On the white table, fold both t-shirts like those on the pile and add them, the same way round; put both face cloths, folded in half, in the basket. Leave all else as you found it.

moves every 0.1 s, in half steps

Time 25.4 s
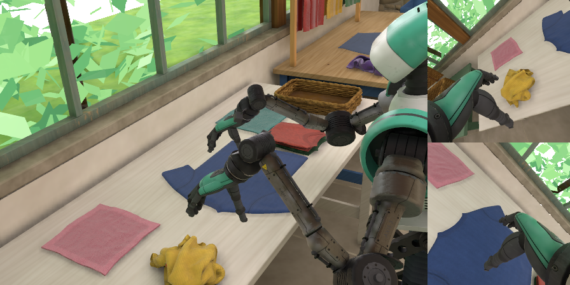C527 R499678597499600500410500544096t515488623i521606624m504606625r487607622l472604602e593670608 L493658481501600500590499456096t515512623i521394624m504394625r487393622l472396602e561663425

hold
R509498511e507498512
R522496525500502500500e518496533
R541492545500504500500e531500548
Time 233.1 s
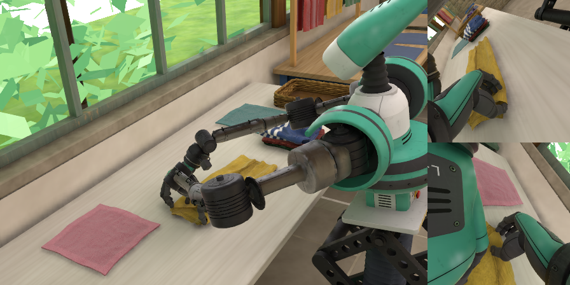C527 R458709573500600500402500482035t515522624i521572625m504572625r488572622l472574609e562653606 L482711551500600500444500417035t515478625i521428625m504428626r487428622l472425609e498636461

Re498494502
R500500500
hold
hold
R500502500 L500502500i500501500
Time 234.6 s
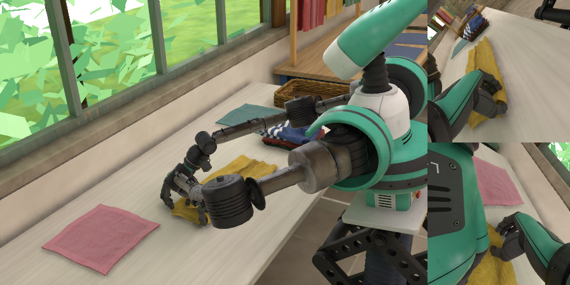C527 R458710573500600500402500482035t515522624i521572625m504572625r488572622l472574609e561652606 L482712551500600501444500417035t515478625i521428626m504428625r487428622l472425609e498636461

hold
hold
R504504500t501502500i500498500m500498500r500498500l500499500 L500502502t500498500i500502499m500502500r500502500l500502500
R506504500t501506499i500497500r500494500l500494500 Lt500497500i501504499m500503500r500503500
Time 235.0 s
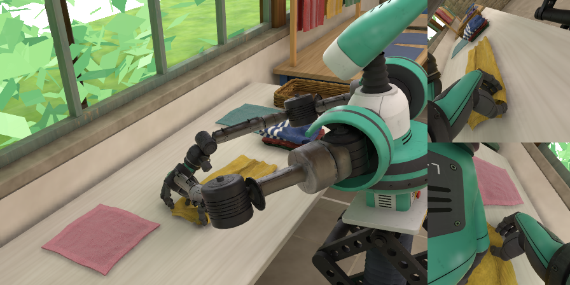C527 R459710573500600500402500482033t515523625i521571625m504571625r488571622l472573609e561651607 L482712551500600501444500417033t515478625i520429626m504429625r487429622l472426609e498637461

R506504502t501514497i500493499m500496499r500494500e503496510 L502502504t501495499i500505499m500501500r500507500l500507500
R506504502t502521494i500489497m500494498r500495500l500495500 Lt501488497i500508498m500502499l500507500
R506504502t503526491i500486496m500492498r500497500l500497500 L502502502t502479494i500513497m500505498r500505500
R506502500t502520493i500489497r500497500l500497500 L502502502t502475491i500514496m500507498
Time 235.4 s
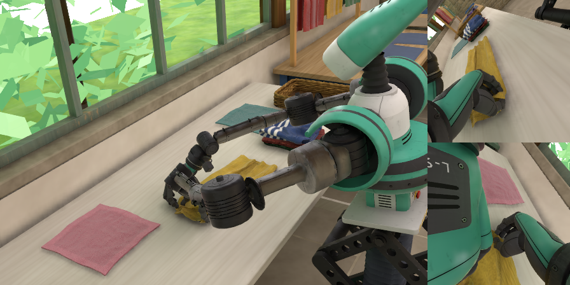C527 R460711573500600500402500482002t517544619i521560623m504563623r488565622l472567609e562651609 L483712552500600500444500417010t516462621i521439623m504433624r487436622l472433609e498637461

Ri499492498m501495499r500497500l500496500 L504500502t502481493i500512497m500506499r500502500l500502500
R506500500t501510496i499491498m501495499r500496500l500496500 L504500502t502486495i499510497m500505499r500503500l500504500
R506500500t501511496i499489497m500494499r500496500l500496500 L502500504i499511497m500505499r500503500
R506502502t501512495 Lt502487494i499512496m500505499r500504500l500504500
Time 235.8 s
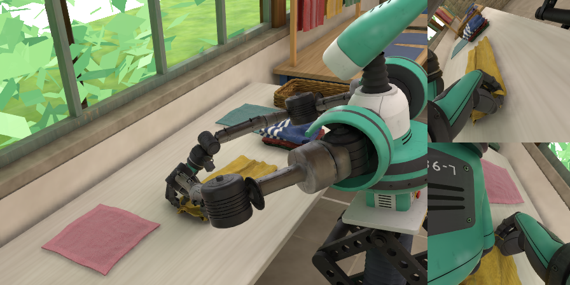C527 R461711573500600500402500482000t516546619i520560624m504561624r488561622l472563609e562651610 L483712552500600500444500417002t516457620i521440624m504438623r487438622l472437609e497637462

R506502502t502513494i500488496m500494498r500497500l500497500 L502500504t502486494i500514496m501505499r500504500l500503500
R506502502t502514494i500487496m500493498r500497500l500497500 Lt502485494l500503500
L502500502i499514495m500504499r500502500
R504502500i499486495r500498500 L502502502t502483493i498515495m500505499r500503500l500503500
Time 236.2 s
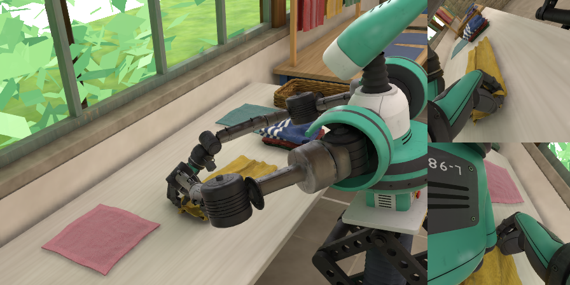C527 R461711574499600500402499482000t517546620i521560625m503559624r488557622l472559609e563651611 L483712553500600500444500417001t516457621i521440625m504440623r487442622l472441609e497637462

Rt502516493i499485495m501493498r500498500l501498500
Lt502483492i499516494m500505498
Rt502516492m501492497r500498500l500498500 Lt502482491i500517494m500506498r500502499l500502500
Rt502517492i500484494r500498500l500498500 Lt502481491
hold
Li499517494r500502500
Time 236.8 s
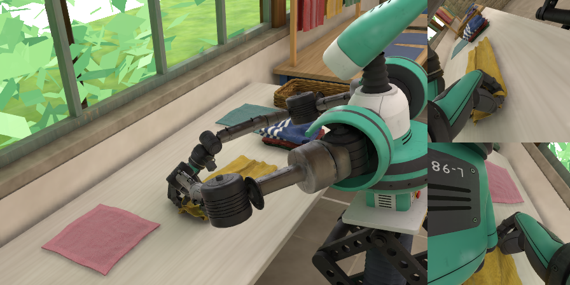C527 R462711574499600500402499482000t517546621i521560625m504559625r488554622l473556609e563651611 L484712553500600501444500417001t516457621i521442626m504442624r487445622l472444609e497637462

Rm500492497 Lt502480491m501506498l501501500
R500498500i499483494 L500498500i499517493
R500486502r500499500 L500484500i499518493m500507498r500502500
R500468504500498500500t502518491m501492497l500499500 L502466500t502479490l500501500
R502446506498496502500m501492497r500499500 L506446504498500500500m500507497
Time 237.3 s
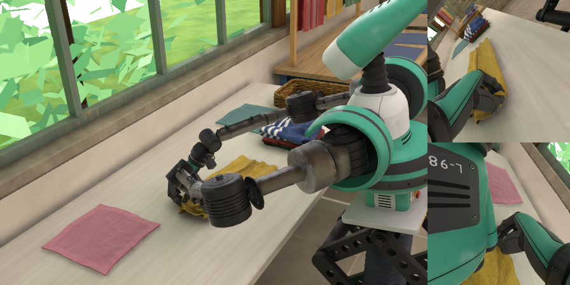C527 R462708574500600500402500481000t517546621i521559626m504558625r488553622l473555609e563650612 L484709553500600500444500417000t517458622i523442626m504443625r487447622l473445610e497636461

R505432510496494502500t502519491r500499500 L511434509496500502500t502478490i497518493m501507497r500502500l500502500
R511428519494492506500i499483493m500492496 L517428517492500505500e496466504
R516430525492492507500r500499500l500499500 L523430523490500507500e491464517
R520432531489492509500i499482493m500491496 L528434532489500509500t502477489i497519492e491466521
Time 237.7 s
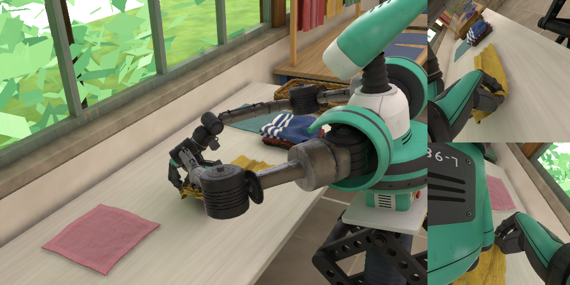C527 R464694577496600496403495476000t517546621i521560626m504557625r488553622l473554609e566646620 L486695556497600496444495417000t517457622i523442626m505443625r487448622l473447610e497630462

R524438536487492509500 L534440536487500509500m500508497e488470531
R528448540487490509500 L536446538487500509500e488470537
R531458542487490509500t502520490 L538456540487502509500e487470545
R535460546487490511500 L539462547487502511500r500501499l500501500
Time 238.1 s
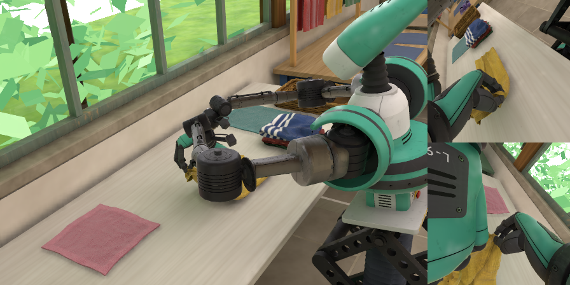C527 R468684584490599489405487472000t517546621i521560626m503556625r488552622l473554609e575646630 L492685562491599489445485418000t516458622i522442626m504443625r487448622l473447610e494624470

R539466551487492513500r500499500 L543466553485500511500
R543470557487492513500e563506550 L547468557485500511500
R546474559487490513500 L548472559485500513500
R546478559485490513500 L548480559485500513500
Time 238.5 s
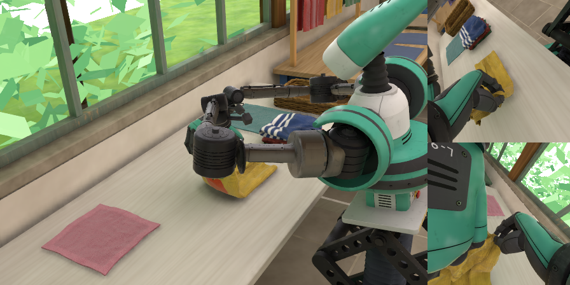C527 R477676595481596478409474467000t517546621i521560626m503556625r488551622l473554609e588647640 L502677575482596478446471421000t516458622i522443626m504444625r487449621l473448610e492618485

R546488559485490513500 L548488559485500513500e506470591
R547496557487490513500 L548496559487500511500e512472591
R545502557489490513500 L547502557487500511500
R545510557489490513500 L547510557487500509500
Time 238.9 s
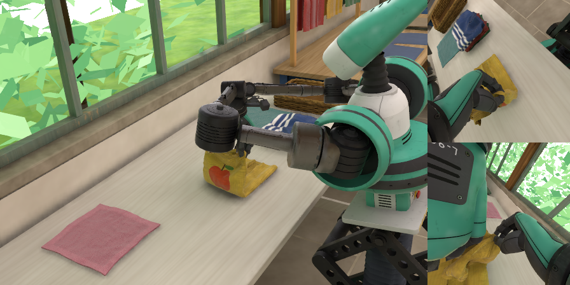C527 R486675607473591468415462464000t517546621i521560626m503556625r488551622l473554609e601652645 L512676586474591468449459424000t516458622i522443626m504444625r487449621l473448610e495612503

R543514555489490511500 L543512557487500509500
R535516544491492509500 L535514546492500507500
R524512530494494508500 L526512530494500506500
R511506513 L513506513498500504500
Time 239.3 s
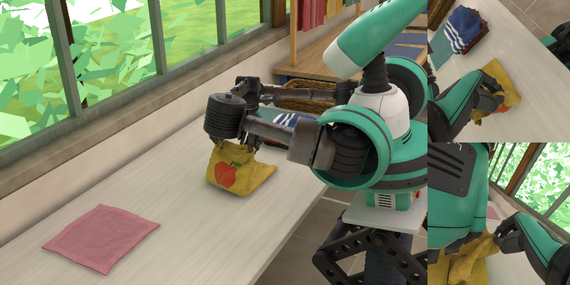C527 R494677616468587461420454462000t517546621i521560626m503555625r488551622l473554609e610657646 L519678596469587461452451428000t516458622i522443626m504444625r487449621l473448610e500612518

hold
hold
hold
L500500500
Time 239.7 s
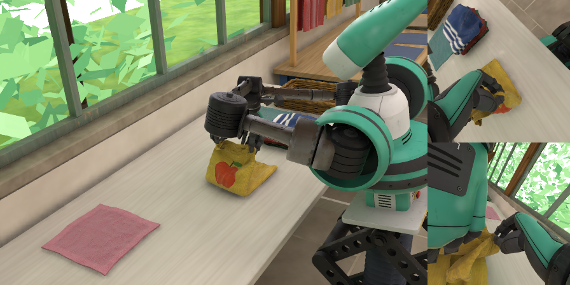C527 R494677616468586461420453462000t517546621i521560626m503555625r488551622l473554609e610657646 L519678596468587461452450428000t516458622i522443626m504444625r487449621l473448610e500612519

hold
hold
hold
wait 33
R506508506500498502500 L506508506498500502500
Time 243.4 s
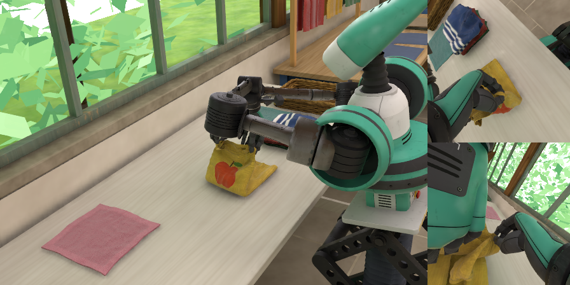C527 R494677616468586461420453462000t517546621i521560626m503555625r488551622l473554609e610657646 L519679596468587461452450428000t516458622i522443626m504444625r487449621l473448610e500612519

R511518515498498506500 L511518515496500504500
R519530523496496508500 L518530525492500505500e521506543
R522538529493494510500 L524536532492500507500e527508550
R522542529493492512500 L526540532492500507500e531512554
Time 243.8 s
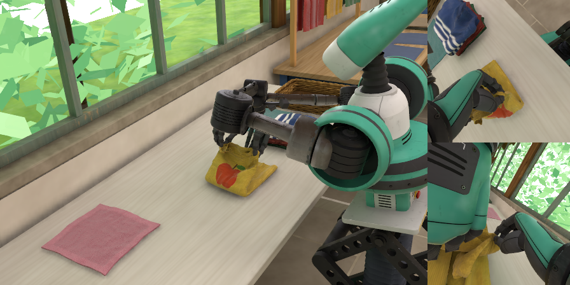C527 R498684621465583457425448460000t517547621i521560626m504553623r488551622l473554609e614661645 L523685601465583457454444431000t516458623i522443626m504444625r487449621l473448610e504614526

R522542527493494512500m501494497l500499500 L524540530492500507500
R520544525493494510500i499481493 L522542527492500505500
R520544527496494508500 L520544527494500506500e529536544
R520544527496494508500 L520544529496500506500e528544538
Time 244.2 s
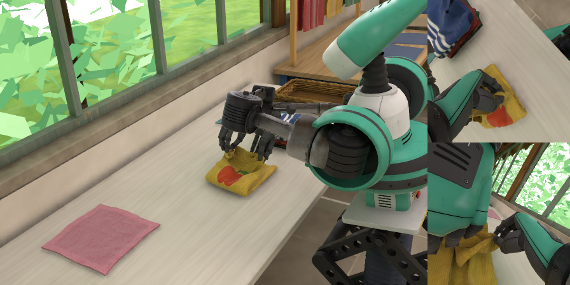C527 R502693626461579453430441459000t518546621i522559626m504552623r488551622l473553609e616667642 L527694607461579452457439434000t516458623i522443626m504444625r487449621l473448610e510619536

R520542527496494508500 L522544529496500506500e530552536
R522540527496496508500t501520490 L524540530494500506500e536552538
R524534530496496508500 L526536530494502506500e540550537
R522526525 L522528527e536540530
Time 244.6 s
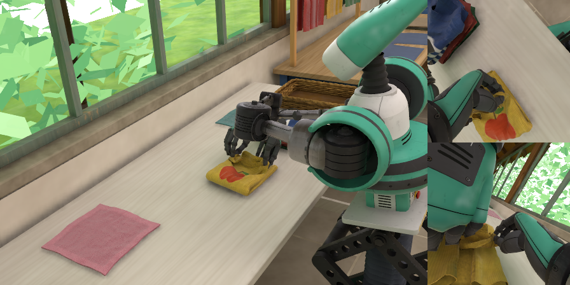C527 R506700632458575449435436459000t518547621i522559626m504551623r488551622l473553609e617671639 L532702612458575449459434437000t516458623i522443626m504444625r487449621l473448610e518629544

R517516519498498504500m500497499r500499500 L517516521498500504500t503476488e529526520
R509508509 L507508508
Rl500499500
Ri498480492m501498499 L500500500
